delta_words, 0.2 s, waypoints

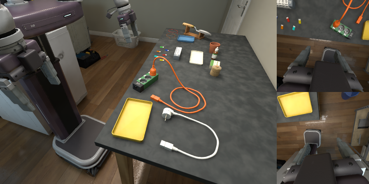R -254 249 289, 9 100 3, -22 5 -97, 91. L -33 292 795, 27 96 -6, -38 5 -92, 82. Camera 1362, 0 65 76, 100 0 0

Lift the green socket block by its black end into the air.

R right 32 down 25 away 39 tipaway 1 ccw 8 tipright 4 L right 10 down 10 near 11 tipnear 3 ccw 2 tipright 9 close 3
